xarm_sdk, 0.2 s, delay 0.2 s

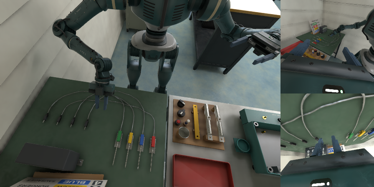R 470 -262 58, 63 -7 -78, 10 100 -1, 28. L 304 332 319, 40 -90 -18, -92 -38 -12, 110. Base. Camera 747 -89 675, -52 2 -86, -5 100 6
right.set_servo_cartesian([469.8, -262.3, 58.4, -179.5, 39.2, 174.6])
right.set_gripper_position(220)
left.set_servo_cartesian([303.8, 332.3, 318.8, -147.1, -77.6, -99.7])
left.set_gripper_position(850)
base.move(0.0, 0.0, 0.0)

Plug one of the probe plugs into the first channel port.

right.set_servo_cartesian([516.5, -315.2, 63.5, -180.0, 38.9, 173.8])
right.set_gripper_position(216)
left.set_servo_cartesian([303.8, 332.3, 318.6, -147.2, -77.6, -99.6])
base.move(-0.1, 0.0, 0.0)
